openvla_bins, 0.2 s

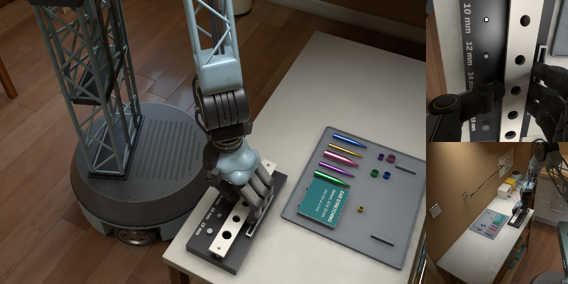R 49 125 989, 11 70 70, 86 28 -42, 31, tips 0 -1 168, 30 53 178, 0 53 178, -30 54 178. Base. Camera 881, 0 -66 -75

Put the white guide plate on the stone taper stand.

128 128 128 128 128 128 26 128 128 128 128 128 128 128 128 128 128 128 128 128 128 128
